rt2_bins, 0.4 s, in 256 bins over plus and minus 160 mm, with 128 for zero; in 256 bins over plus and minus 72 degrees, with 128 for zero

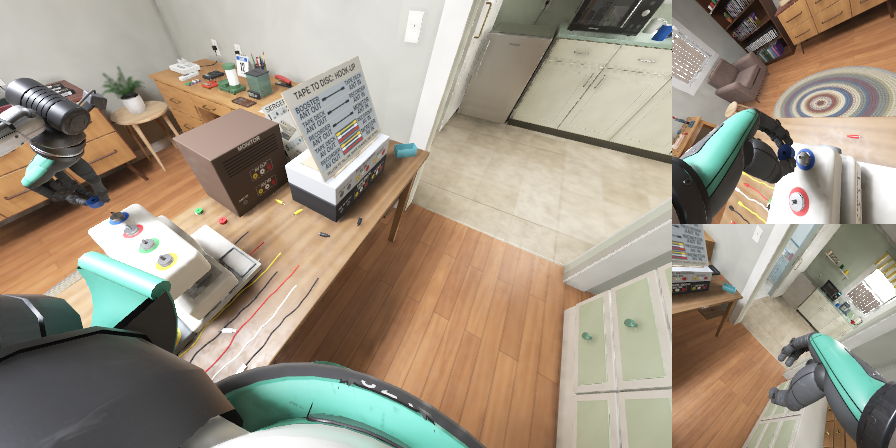R 314 -398 544, 14 0 -99, 99 0 14, 44, tips 16 17 125, 24 76 125, 6 76 125, -10 40 66, -21 39 59. L 248 662 306, -1 0 -100, 39 -92 -1, 19, tips 15 -28 124, 24 -59 125, 6 -64 125, -10 -43 56, -22 -42 51. Base. Head 20 48. Camera 93 27 644, 59 23 -77, 34 -94 -2

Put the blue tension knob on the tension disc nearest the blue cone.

0 128 128 128 128 128 128 138 128 128 128 128 128 128 128 128 128 128 128 128 128 128 128 129 129 126 128 128 128 245 128 128 128 128 128 128 128 128 128 128 128 128 128 128 128 128 128 128 128 128
